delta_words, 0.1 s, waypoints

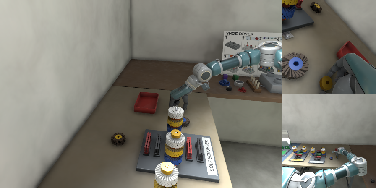R 185 520 845, 0 100 0, -100 0 -9, 23, tips 15 19 124, 15 70 125, 7 44 74, -10 40 66, -22 39 59. Base. Camera 538, 0 45 89, 100 -1 0

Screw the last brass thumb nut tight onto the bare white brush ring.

R right 0 tipaway 0 close 7t500505500i500495500m500500500r500500500l500500500 B500500500
